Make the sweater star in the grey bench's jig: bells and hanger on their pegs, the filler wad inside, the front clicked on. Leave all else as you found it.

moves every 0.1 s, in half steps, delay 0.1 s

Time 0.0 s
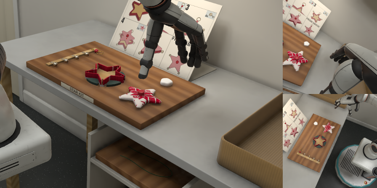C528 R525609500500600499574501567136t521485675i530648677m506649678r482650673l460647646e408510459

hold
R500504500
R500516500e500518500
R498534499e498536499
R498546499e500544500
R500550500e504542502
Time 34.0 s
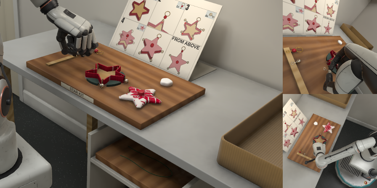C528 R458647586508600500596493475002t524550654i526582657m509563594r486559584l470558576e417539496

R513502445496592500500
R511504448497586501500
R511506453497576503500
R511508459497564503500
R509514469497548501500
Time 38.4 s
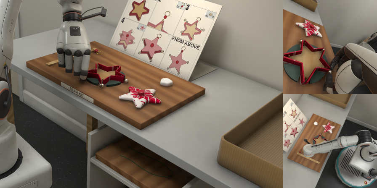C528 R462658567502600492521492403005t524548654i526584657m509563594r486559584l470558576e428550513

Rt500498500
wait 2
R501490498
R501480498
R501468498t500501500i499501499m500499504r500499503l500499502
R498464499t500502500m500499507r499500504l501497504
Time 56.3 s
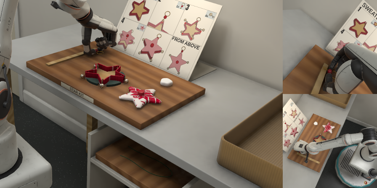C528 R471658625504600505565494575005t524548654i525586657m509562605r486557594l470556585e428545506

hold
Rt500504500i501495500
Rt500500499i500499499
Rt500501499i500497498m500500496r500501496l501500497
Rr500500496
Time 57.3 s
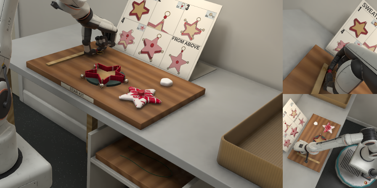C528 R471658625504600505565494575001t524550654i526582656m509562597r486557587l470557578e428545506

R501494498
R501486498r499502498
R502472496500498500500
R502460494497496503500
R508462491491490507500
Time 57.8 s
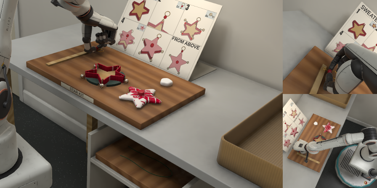C528 R471653624503600503564495576002t524550654i526582656m509563595r486559584l469558576e428544504

R513472486487482510500
R514478482485478511500
R514480482485478511500
R518484477488470508500
R522490468493460506500
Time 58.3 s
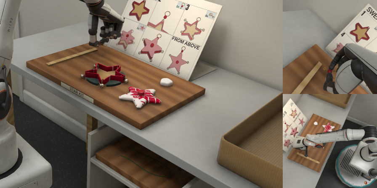C528 R475648619496599490546511588002t524550654i526582656m509563595r486559584l469558576e432544503

R525494463496456505500
R526496459497456503500
R527496457499454502500
R528496455499450502500
R530498456499450502500
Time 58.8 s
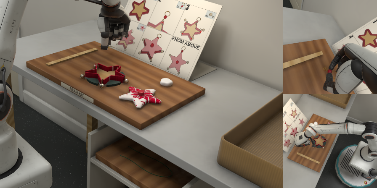C528 R482647608501599486504514599002t524550654i526582656m509563595r486559584l469558576e438543499

R531498452499448502500
R534498447499442502500
R534500447501442503500
R534504445507442505500
R534506445509444508500
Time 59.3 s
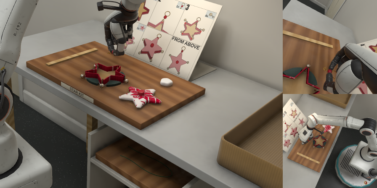C528 R490647597507599489457512590002t524550654i526582656m509563595r486559584l469558576e444545498

R532512451514452513500
R528518460518462519500
R518520473513478516500
R508516486504492510500
R500510496498498504500
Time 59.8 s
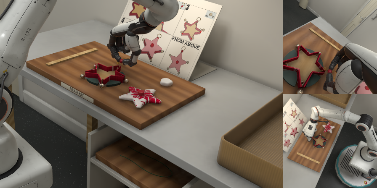C528 R496651588496600505429494570002t524550654i526582656m509563595r486559584l469558576e456551499

hold
hold
hold
R499502497
R498506499
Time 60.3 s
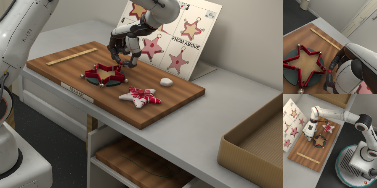C528 R496652588496600504429494570002t524550654i526582656m509563595r486559584l469558576e456552499

R500508500
R501506498
R499504497
R499504497
R501506498
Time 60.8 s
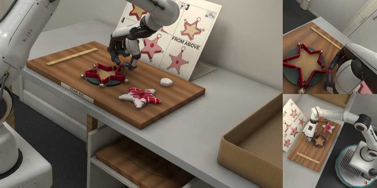C528 R496654588496600504429494570002t524550654i526582656m509563595r486559584l469558576e457552500

R501506498
R499504497
hold
Rt501503499m500500499
hold
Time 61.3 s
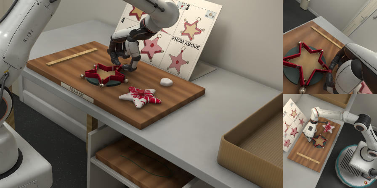C528 R496655588496600504429494570002t524550654i526582656m509563594r486559584l469558576e457552500

hold
R500502500
R500506500
R498508499
R499508497
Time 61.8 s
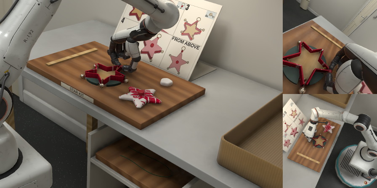C528 R496657588496600504429494570001t524550654i526582657m509563594r486559584l469558576e458553501

R499508497
R501506498
Rt500501500i500499500
Rt500499500i500501500l500500501
R499500497l500500501
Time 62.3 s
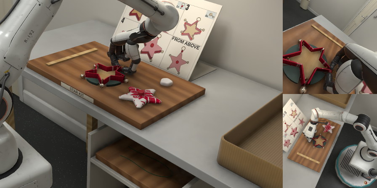C528 R496658588496600504429494570002t524550654i525583657m509563594r486559584l469558576e458553501

Rt500498500i500502500l501500500
Rt500498500l501500500
hold
Rt500498500i499501500
Ri499502500
hold
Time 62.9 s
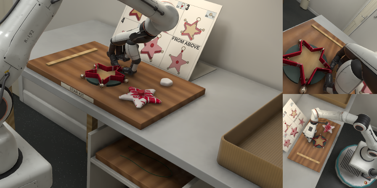C528 R496658588496600504429494570005t524547654i525585656m509563594r485559584l469558577e458553501

hold
R499496497
R499490497t501499501
R499480497t500500501m500500502r500499502l500499501
R500468500m500499506l500499502
R500460500500502500500t500498500i500503500m500499508r500501505
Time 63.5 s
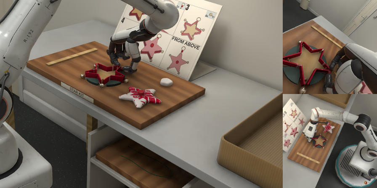C528 R496655588496600504429494570006t524547654i525586656m509563596r486558585l469557578e457552500

R503460497494508493500t500492500i499508500m500500503r500501505l501500502
R509464495484518487500t499486500i498513500m500500503r500501505l501500502
R514476493476532481500t499487501i499512500m500500503r500500503l501500502
R524488491470546479500t499492500i499507500m500500505r500499502l500500502
R535494484476560485500l500500502
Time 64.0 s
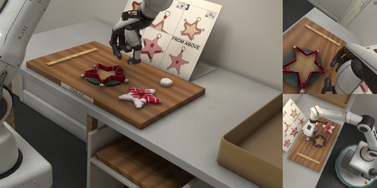C528 R501648586507599486448516584028t523532655i524601656m509562604r486559591l469557581e450547497

R547496481484570491500r500499501l500500502
R555498473493576495500r500499502
R558498471499582497500l501499502
R560498467501584498500r500499501
R557498468501580498500
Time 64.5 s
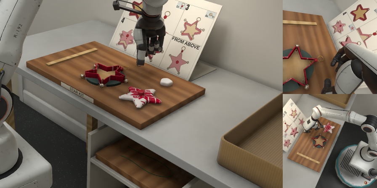C528 R515647579494597476517525595029t523532654i523601656m509562605r486558594l469556584e448544492

R555498469499578497500
R555498469499576497500
R552498470502574496500
R547500470503570493500
R542500472503564488500
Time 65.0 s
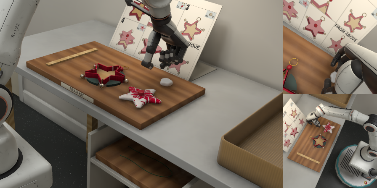C528 R528647572481597487576523560029t523532654i523601656m509562605r486557594l469556584e447542489

R532502477505550483500
R521504481508540477500
R514508482508534475500
R511512485507528473500
R509516489505522474500
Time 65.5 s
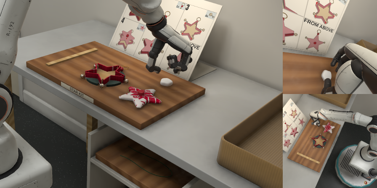C528 R536649568497600500596503527029t523532654i523601656m509562605r486557594l469556584e441539486

R504516495503512482500
R499514497
R499510497
hold
hold
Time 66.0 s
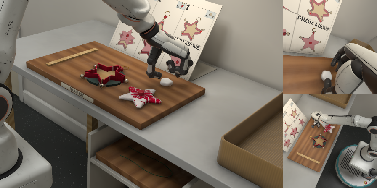C528 R537652567505600501597495522029t523532654i523601656m509562605r486557594l469556584e441539487

hold
R498502495
R497506492
R499514493
R499518497
R498518499
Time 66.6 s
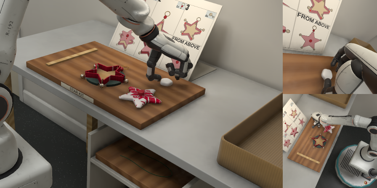C528 R536655566505600501597495522029t523532654i523601656m509562605r486557594l469556584e441540488

R498514499
R499510497
hold
R499500497
hold
Rt501508500i501494500
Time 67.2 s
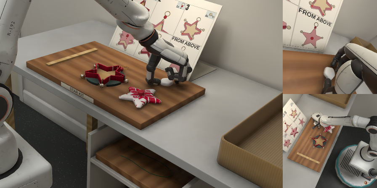C528 R536658566505600501597495522029t523532654i523601656m509562605r486557594l469556584e442540489

Rt501513500i501489500
Rt500506500i500495500
Ri500500499m500500498r500500498l501500499
Rt500499499i500502499m500500497r500500497l501500498
Rm500500496r500500496l501500497
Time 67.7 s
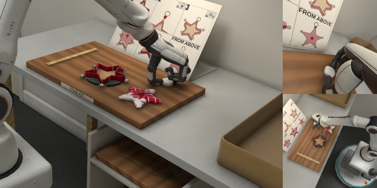C528 R536658566505600501597495522018t524540654i524595656m509562603r486557592l470556583e442540489

hold
Ri500499500m500500498r500501498
hold
R501494498l500500499
R499486497
R499474497m500500499r500500499
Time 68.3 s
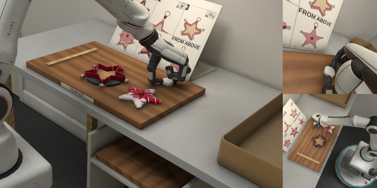C528 R536657566505600501597495522016t524540654i524594656m509562600r486558589l470556580e442540488

R498464499
R489462500
R471464503
R440476503
R408486506
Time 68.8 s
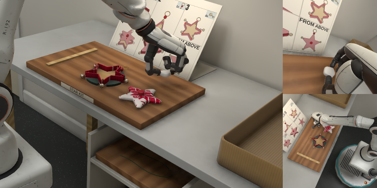C528 R530648567505600502597495522016t524541654i524594656m509562599r486558588l470556580e436537484

R381496508
R367500511
R363504511
R370506510
R388514507
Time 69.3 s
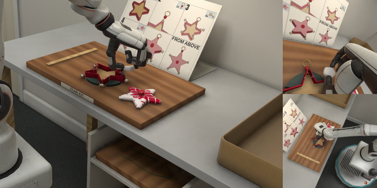C528 R495648570507600502597493522016t524540654i524594656m509562599r486558588l470556580e423533475

R415520505
R446520503
R478516501
R496512498m500500501
Rt500498501i500501501m500500503r500500502l500500502
